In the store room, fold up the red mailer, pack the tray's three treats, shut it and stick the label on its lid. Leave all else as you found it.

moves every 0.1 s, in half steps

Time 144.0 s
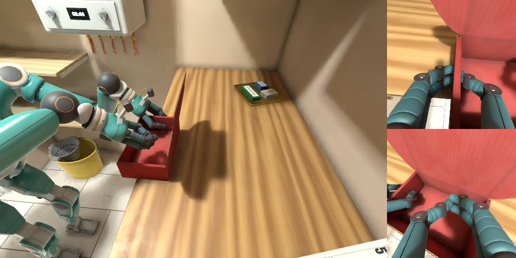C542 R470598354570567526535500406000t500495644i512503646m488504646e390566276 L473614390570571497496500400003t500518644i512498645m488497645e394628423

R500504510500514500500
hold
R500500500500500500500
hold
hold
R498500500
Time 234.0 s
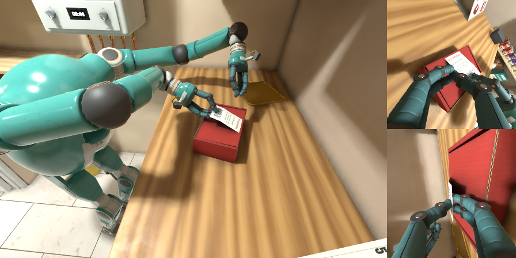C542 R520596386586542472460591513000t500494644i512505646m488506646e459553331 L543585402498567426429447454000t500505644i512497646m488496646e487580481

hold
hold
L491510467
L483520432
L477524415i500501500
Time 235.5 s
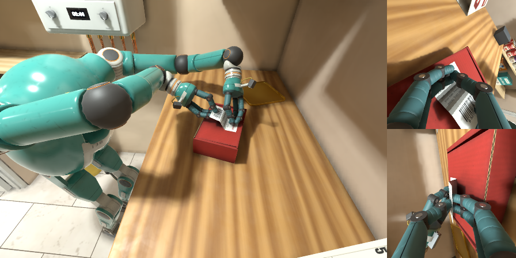C542 R519596386586542472460591513000t500494644i512505646m488505646e459553331 L537600379499567425429447454000t500506644i512497646m488499644e490589473

Rt500514493i500488494m500489495
Rt500501500i500499500m500499500
Rt500498500i500501500m500502500
Rt500497500i500502500m500503500
Rt500497499i500503499m500504499 Lt500499499m500496501
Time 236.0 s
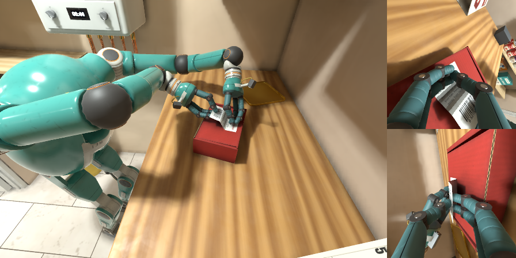C542 R519596386586542472460591513000t500492645i512508647m488507646e459553331 L537600379499567426428448454000t500506644i512497646m488499644e490589473

Rt500493500i500507500m500507500
Ri500508500m500509501
Rt500495501m500509501 Lt500499500
Ri500502500m500507501
Rm500505501 Li500501500
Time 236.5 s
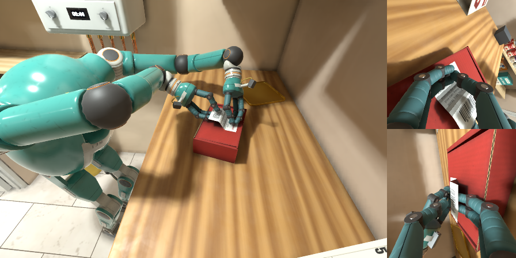C542 R519596386586542472460591513014t500485645i512516647m488516646e459553331 L537600379499567426428448454000t500506644i512497646m488499644e490589473

R495502503 L500516500m500496502
R485502505t500499500i500498500e497490507
R476500510m500500501e492474512 Lt500500499
R474498510m500497500e492474512 Lm500495502
R462498506e494480508 L498516500
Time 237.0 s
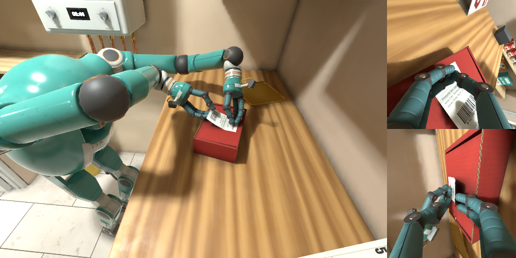C542 R515596388586542472460591513016t500484645i512515647m488518647e458549333 L537600379499567426428447454000t500507644i512498646m488500644e490589472

R446490498e486462503
R449492493e484460504
R474492496m500499500
hold
hold
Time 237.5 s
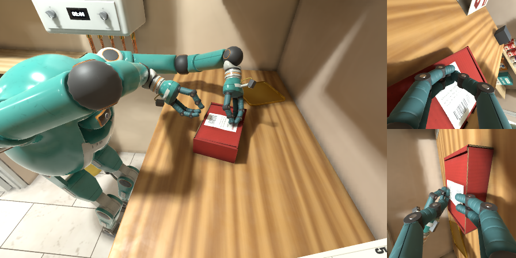C542 R506595387586542472460591513014t500484645i512515647m488516647e456543334 L537600379499567426428448454000t500507644i512498646m488500644e490589473

Lm500494502
hold
R494496491t500491500i500509500m500508500e494488493 L500508500
R484488473t500483500i500517500m500517500e483466479 L500492500
R474482459t500478500i500522500m500522500e476458468 L509486496
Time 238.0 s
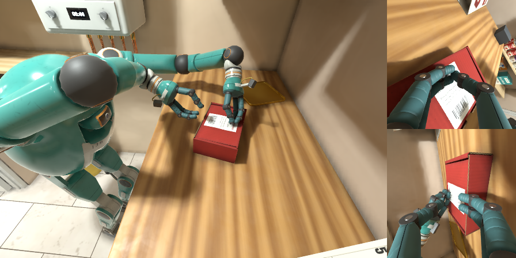C542 R503593383586542472460591513034t500473645i512525647m488525647e454540332 L537599379498567426429447454000t500507644i512498646m488496645e490589472

R471478453e476464458 L528488489
R471480453 L530502489
R471480455 L517510494m500500501
R469480456 L506518499m500501500
R469480456 L500522502
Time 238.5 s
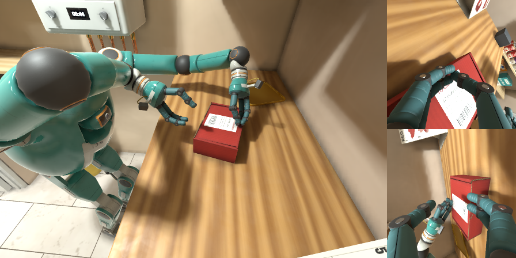C542 R495587371586542472460591513060t500461645i512537647m488538647e449533320 L542599378498567425429447454000t500507644i512498646m488498645e491588468

R478486464 L498522500
R492494481 L498522498
L498510498
R502500502 L498490498
L482480504e499486513
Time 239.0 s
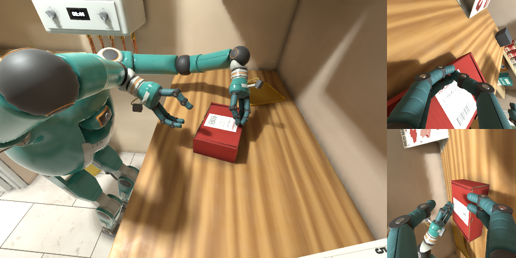C542 R494586367586542472460591513060t500461645i512537647m488538647e446532315 L542598378498567426429447454000t500507644i512498646m488496645e491587467

L456482514
L437494522t500499500
L432502526
L449504518
L475516508m500501500
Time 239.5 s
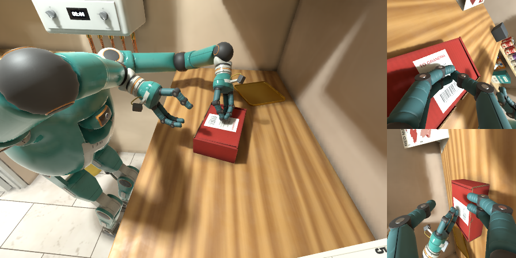C542 R494586368586542472460591513060t500461645i512537647m488538647e446532315 L527598382499567426429447453000t500507644i512498646m488496646e487588480

L494524501t500499500
L500526500
L500522500
Lm500498501
L498506498
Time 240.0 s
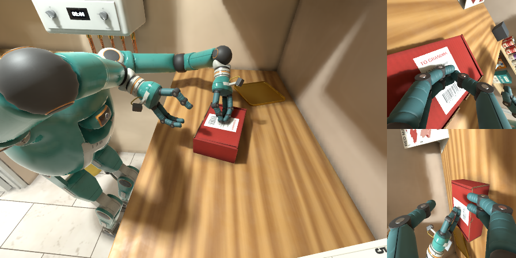C542 R494586368586542472460591513060t500461645i512537647m488538647e446532315 L528600383499567426428447454000t500507644i512498646m488500644e486590481

L498486498
L488478503
L471480509
L458494514
L456500516
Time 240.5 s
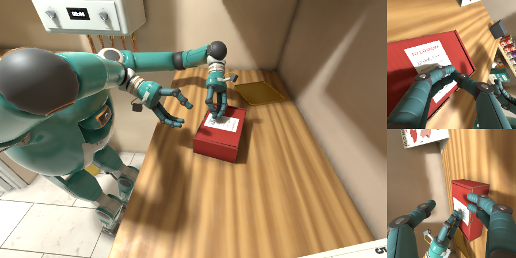C542 R494586368586542472460591513060t500461645i512537647m488538647e446532315 L521597384498567426429447454000t500507644i512498646m488496646e485589484

L466506512
L483516506
L496526501t500498500e494506510
L500528500
L500520500
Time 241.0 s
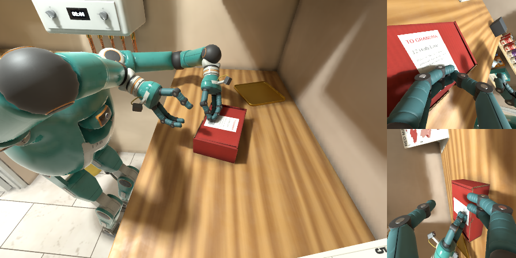C542 R494586368586542472460591513060t500461645i512537647m488538647e446532315 L518600386499567425429447454000t500507645i512498646m488499645e483590488

L498518500
L498510500
L498494498t500498499
L498478498
L500466500
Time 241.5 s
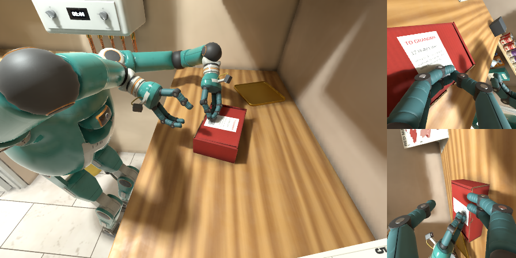C542 R494586368586542472460591513060t500461645i512537647m488538647e446532315 L517598385498567426429447454000t500506645i512498646m488496646e483589488

L500470502
L500484500
hold
hold
hold
L509474512498500500500t500502500i500498500m500497500
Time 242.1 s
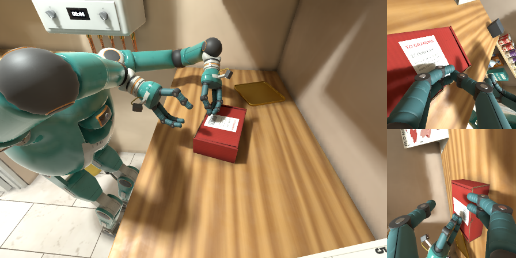C542 R494586368586542472460591513060t500461645i512537647m488538647e446532315 L518594386498567426429447454000t500506644i512498646m488496646e484587487

L519452529498498500500t500513501i500487501m500487501
L535460554496496501500t500525501i500479501m500481501
L549486573496496501500t500527501i500476501m500475501
L556500586496494501500i500479500m500480500
L557502588494494499500t500509500
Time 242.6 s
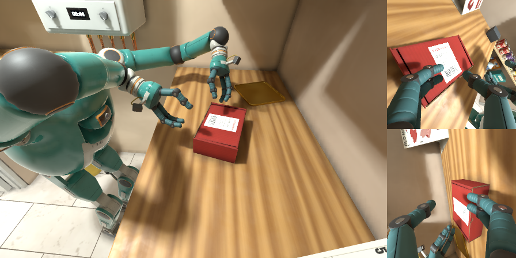C542 R494586368586542472460591513060t500461645i512537647m488538647e446532315 L527587401500565424431445453042t500532646i512475647m488473647e481585493

L557500588494494499500
L553500580496496499500
L532500550498498500500t500499500
hold
hold
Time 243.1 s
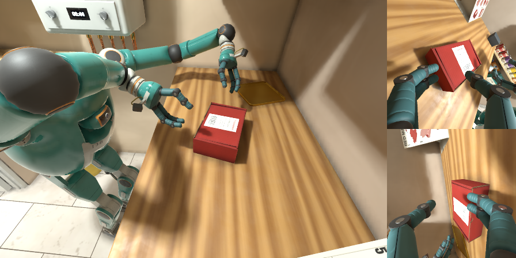C542 R494586368586542472460591513060t500461645i512537647m488538647e446532315 L537587417503561421432443453050t500535646i512468647m488467646e478585497

L500500498
hold
hold
hold
hold
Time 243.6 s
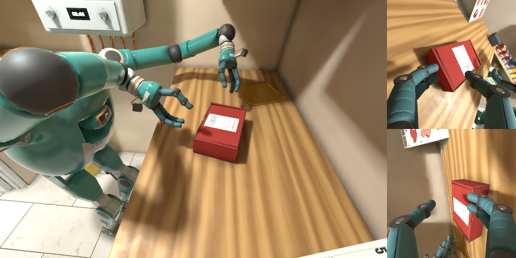C542 R494586368586542472460591513060t500461645i512537647m488538647e446532315 L537587417503562421432443453050t500534646i512468647m488467646e478585497

hold
hold
hold
hold
hold
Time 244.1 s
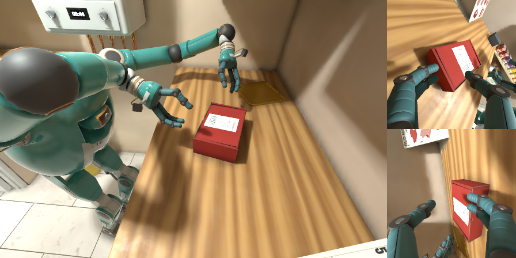C542 R494586368586542472460591513060t500461645i512537647m488538647e446532315 L537587417503562421432443453050t500534646i512468647m488467646e478585497

done
